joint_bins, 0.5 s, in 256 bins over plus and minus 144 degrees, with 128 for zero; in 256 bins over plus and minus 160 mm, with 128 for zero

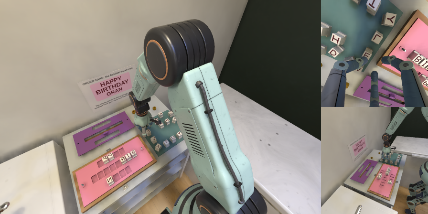R joints 0 27 114 0 32 -92, 436 0 904, 0 0 -100, -3 100 0, 38, tips 0 -27 147, 24 14 147, -23 14 147. Torso joints 292. Base. Camera 37 165 1544, 56 -39 -73, -57 -82 0

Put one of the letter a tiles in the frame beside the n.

139 134 115 130 135 115 69 128 128 128 128 128 128 128 128 128 128 128 128 128
